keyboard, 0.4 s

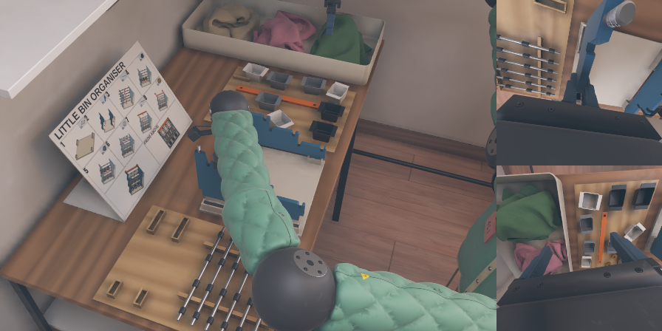R 243 845 1392, 0 100 0, -18 0 -98, 110. L -43 944 855, 1 100 0, 33 0 94, 10. Camera 1105, 0 73 69, 100 0 0

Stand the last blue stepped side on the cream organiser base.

L> d2 f14 w1 q1 x10
